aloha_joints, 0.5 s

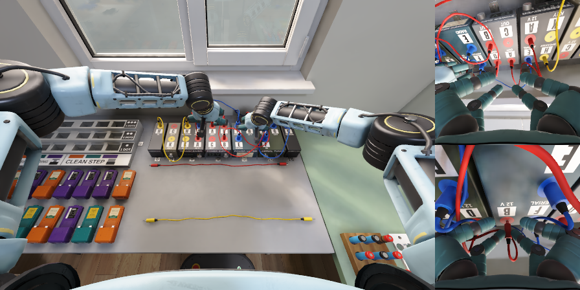R joints 81 29 -105 74 59 -49 -27, 648 -146 85, 51 4 -86, 0 100 4, 32, tips 19 -24 109, 19 24 109, -19 13 132, -19 -11 131. L joints 100 21 -110 92 72 -60 -21, 576 27 197, 47 -9 -88, 17 98 -1, 32, tips 19 24 109, 19 -24 109, -19 -16 131, -19 16 131. Torso joints 725. Base. Head 0 53. Camera 129 0 637, 60 0 -80, 0 -100 0
[1.750, 0.366, -1.914, 1.604, 1.251, -1.050, -0.364, 0.29, 0.019, 0.024, 0.109, 0.019, -0.024, 0.109, -0.019, -0.016, 0.131, -0.019, 0.016, 0.131, 1.413, 0.500, -1.837, 1.300, 1.034, -0.856, -0.472, 0.29, 0.019, -0.024, 0.109, 0.019, 0.024, 0.109, -0.019, 0.013, 0.132, -0.019, -0.011, 0.131, 0.725, 0.000, 0.000, 0.000, 0.001, 0.925]

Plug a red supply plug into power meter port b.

[1.749, 0.365, -1.914, 1.600, 1.252, -1.050, -0.366, 0.29, 0.019, 0.024, 0.109, 0.019, -0.024, 0.109, -0.019, -0.015, 0.131, -0.019, 0.016, 0.130, 1.403, 0.494, -1.836, 1.282, 1.034, -0.845, -0.480, 0.28, 0.019, -0.024, 0.109, 0.019, 0.024, 0.109, -0.021, 0.002, 0.128, -0.019, 0.000, 0.127, 0.725, 0.000, 0.000, 0.000, 0.001, 0.925]
